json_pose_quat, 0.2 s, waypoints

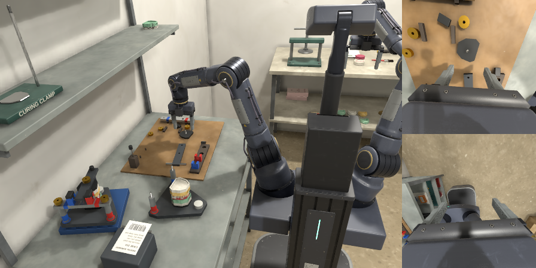R 418 -153 311, 0 0 -100, 0 -100 0, 110. L 196 579 82, 0 0 -100, 1 -100 0, 71. Base. Camera -953 124 799, 81 26 -53, 27 -96 -7
{"right": {"position": [0.418, -0.153, 0.311], "rotation": [0.000, 1.000, 0.000, -0.001], "gripper": 0.110}, "left": {"position": [0.196, 0.579, 0.082], "rotation": [0.000, 1.000, 0.005, 0.000], "gripper": 0.071}, "base": [0.000, 0.000, 0.000]}

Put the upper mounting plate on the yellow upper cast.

{"right": {"position": [0.419, -0.153, 0.311]}, "left": {"position": [0.220, 0.587, 0.064], "rotation": [0.001, 0.998, -0.065, 0.001]}}
